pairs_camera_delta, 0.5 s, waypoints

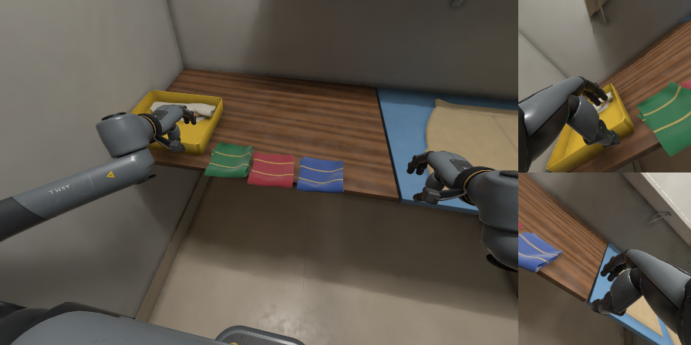R 365 24 536, 5 43 90, 19 -89 41, 50, tips 17 13 124, 27 80 125, 6 80 125, -13 40 67. L -207 -109 655, 9 31 95, -18 94 -29, 69, tips 17 -4 124, 27 -89 125, 6 -89 125, -13 -40 67. Base. Head 11 50. Camera 547, 0 -64 -77

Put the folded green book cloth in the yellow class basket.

R: position x=+0 y=+0 z=+0 grip=-1 thumb thumb_x=+0 thumb_y=+0 thumb_z=+0 index index_x=+0 index_y=-1 index_z=+0 middle middle_x=+0 middle_y=-1 middle_z=+0 ring ring_x=+0 ring_y=+0 ring_z=+0 | L: position x=+75 y=+73 z=-13 rotation rx=+23.6 ry=+3.0 rz=-4.1 grip=+1 thumb thumb_x=+0 thumb_y=+1 thumb_z=+0 index index_x=+0 index_y=+0 index_z=+0 middle middle_x=+0 middle_y=+0 middle_z=+0 ring ring_x=+0 ring_y=+0 ring_z=-1 | base forward=+0 left=+0 turn_left=+0.0
